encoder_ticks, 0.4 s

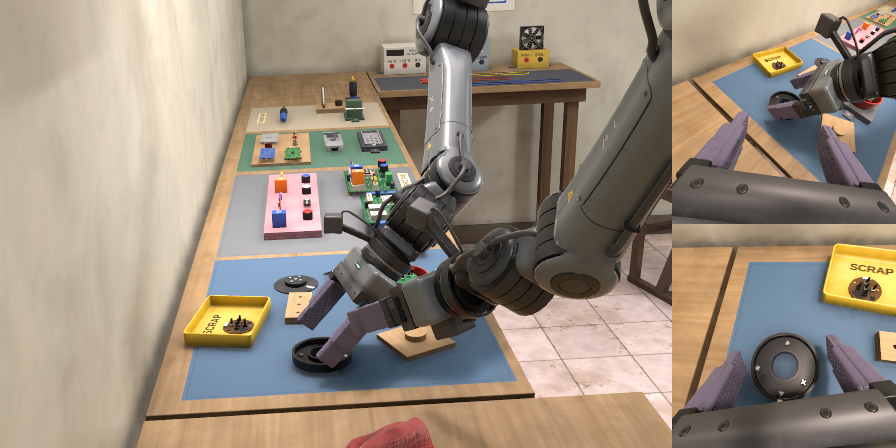R joints 22 10 -97 65 33 -45 -121, 400 19 37, 68 11 -73, 21 -98 4, 94. L joints 28 55 -105 96 27 6 -138, 321 148 132, 50 -71 -50, -82 -57 1, 80. Torso joints 669. Base. Camera 425 1007 544, -5 -94 -33, -100 7 -4
2303,2161,949,2783,2419,1531,675,94,2368,2668,851,3140,2352,2112,481,80,669,0,0,2048

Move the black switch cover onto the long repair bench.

2330,2247,903,2864,2420,1638,656,94,2368,2670,851,3141,2352,2113,481,80,669,0,0,2048
